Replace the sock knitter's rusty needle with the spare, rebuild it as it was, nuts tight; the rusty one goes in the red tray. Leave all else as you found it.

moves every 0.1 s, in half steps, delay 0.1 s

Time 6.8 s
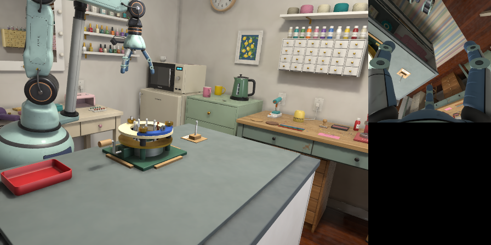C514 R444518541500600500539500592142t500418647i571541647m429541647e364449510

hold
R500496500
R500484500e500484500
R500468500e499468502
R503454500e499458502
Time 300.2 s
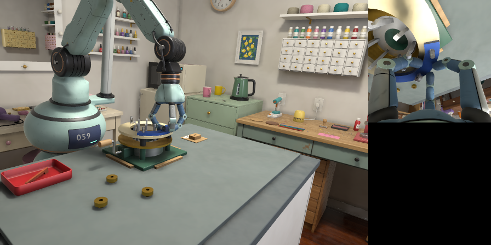C514 R492558445505599491595493469023t500476633i512509633m484511632e432442489

Rt500496500
Rt500499500m496502501
Rt500502500i503501500
Rm499500501
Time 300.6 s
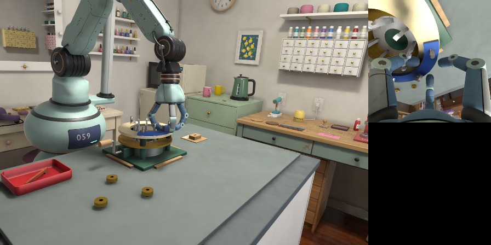C514 R492557445505599491595493469040t500470633i524514633m477514632e432442489

hold
hold
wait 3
R500478500
R500456500
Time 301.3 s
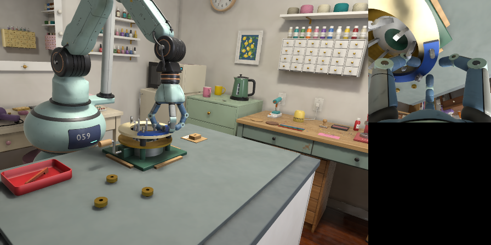C514 R492557445505600491595493469040t500472633i525514633m476514633e432442489

R498448499
R498452499
R500470500
hold
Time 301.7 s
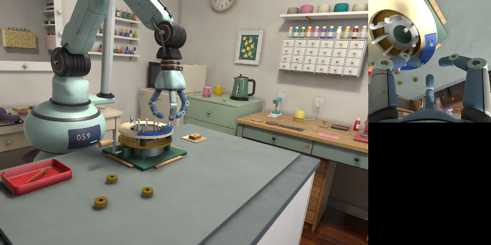C514 R491547445505599491595492469040t500472633i525514633m476514633e428438491

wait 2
Rt500498502i502501502m498501502
Rt500487509i512507510m488507510
Rt500472514i528516515m471516515
Rt500460511i537521511m462521511
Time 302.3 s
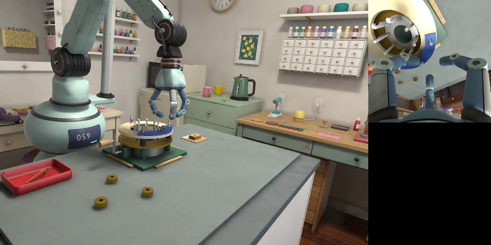C514 R491546445505599491595493469049t500467636i528516637m472516637e428438491

Rt500462504i532519503m467519503
Rt500475500i520512499
Rm491505498
Rt500496499m497502499
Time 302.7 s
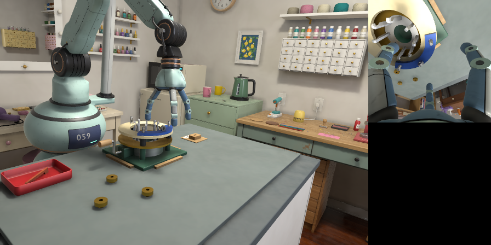C514 R491546445505599491595493469141t500422647i568540647m432539647e428438491

hold
R500496500502500501500t500512500i490494500m510494500
R500488500504500502500t500513500
R494480484504496502500t500511499i492495499m510495499
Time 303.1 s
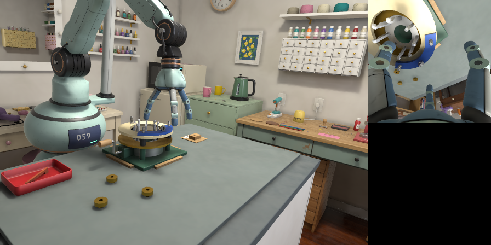C514 R491546445505600492595493469141t500421647i568540647m432539647e428438491

R483476459504492502500t500506499i492495499m509495499
R472478432505490504500t500505500i491494500m510494500
R464488415505490504500t500505500i490494500m511494500
R461498407505490504500t500506500i490494500m511494500
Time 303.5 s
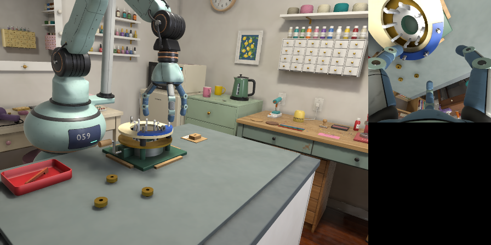C514 R488541437503600495596496473112t500434647i555532647m446531646e426439488

R459504406503488503500t500507500i490494500m511494500
R459510406504488502500t500508500i490494500m511494500
R459514406504488502500t500508500i490494500m510494500
R461516407503490503500t500509500i490494500m510494500
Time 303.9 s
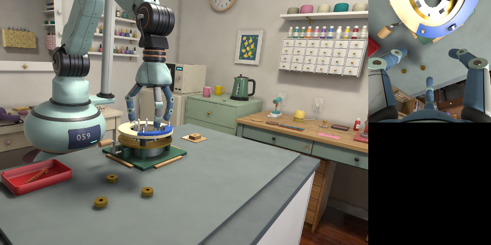C514 R480542417501600499598499482087t500443647i543525647m459524646e426445477

R461520407501490503500t500509500i489494500m510494500
R462524410498488499500t500511500i489494500m510494500
R460528414498488499500t500512500i489494500m510494500
R460536414497490501500t500512500i494497500m504497500
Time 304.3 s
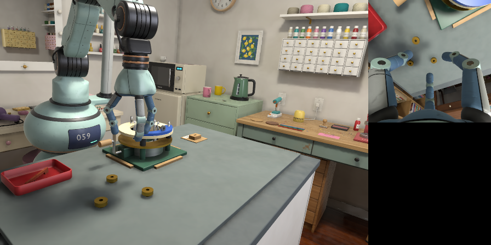C514 R472546398500600501599500490060t500455647i531518647m471517647e425454464

R464544415497490501500t500512500i495497500m504497500
R467552423498488499500t500512500i496498500
R470564431500488500500t500508497i487493495m512493495
R479566451500490500500t500504500i499499500m501500500
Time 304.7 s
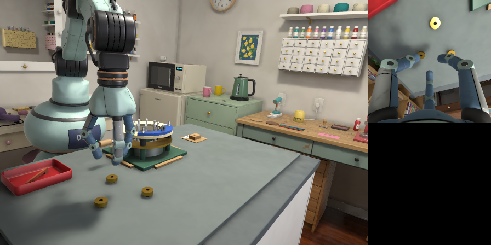C514 R464555379500600500600500498039t500470647i523513647m477513647e423468452

R487564470498490499500t500509497i490494495m510494496
R495544487497492501500t500517493i481489489m518490490
R497522497497496501500t500499501i505503502m495503502
R501506498498498499500t500492504
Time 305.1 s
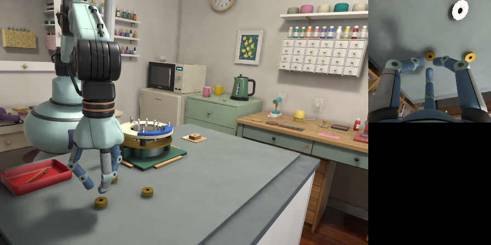C514 R460568372500600501600500506011t500483643i510506641m490506642e423480446

R500500500m487508506
hold
hold
hold
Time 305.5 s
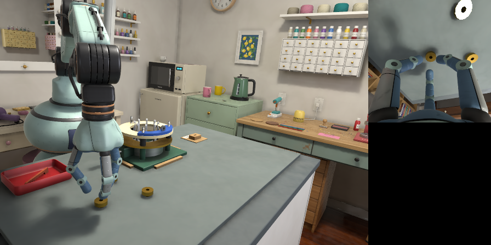C514 R460568372500600500600500507033t500475647i522512647m479512646e423480446

R503508503
R504516506
R502520505
R502520501
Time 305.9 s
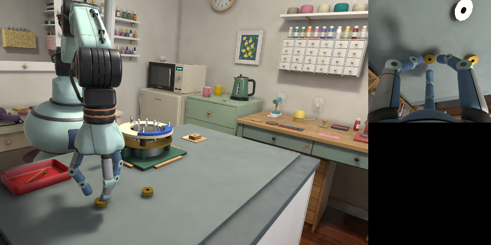C514 R461571373500600500600500507034t500475647i522513647m479512647e423480446

R500520500
R500520500
R500516500
R500510500
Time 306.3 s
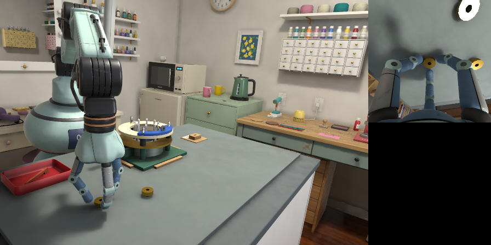C514 R461575373500600500600500507034t500475647i522513647m479512647e424482445

R500504500
R500502500
hold
hold
Rt500508500i493496500m506496500
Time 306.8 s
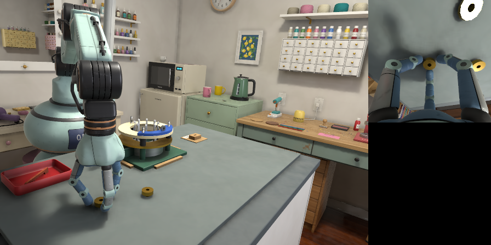C514 R461576373500600500600500507034t500475647i522513647m479512647e424483445

hold
hold
Rt500504499i496498499m504498499
Rt500506498i494497498m506496498
Rt500507497i492495497m508495498
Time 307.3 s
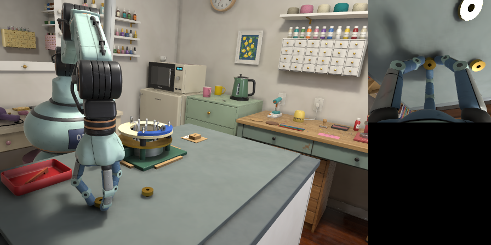C514 R461576373500600500600500507024t500481647i517510647m483510647e424483445

Rt500509497i491494496m510494497
Rt500510496i489493495m512493496
Rt500511495i488492494m513492494
hold
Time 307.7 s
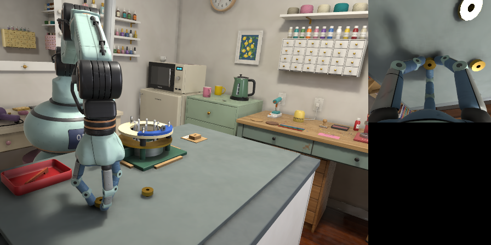C514 R461576373500600500600500507022t500482647i516510647m484510648e424483445

hold
R500496500
R501488503
R504464520
